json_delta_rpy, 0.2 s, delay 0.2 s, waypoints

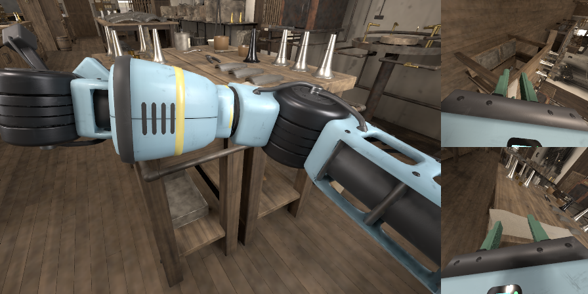R 733 -36 945, 93 -27 -24, -6 -77 63, 54. L 644 293 995, 77 -27 -57, 54 -19 82, 24. Camera 268 -43 1079, 73 -41 -55, -49 -87 0

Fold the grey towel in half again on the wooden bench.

{"right": {"position": {"x": 3.7, "y": 39.3, "z": -20.5}, "rotation": {"roll": -11.8, "pitch": 0.5, "yaw": 1.4}}, "left": {"position": {"x": -10.0, "y": 17.4, "z": -0.4}, "rotation": {"roll": 0.3, "pitch": 1.1, "yaw": -0.2}}}
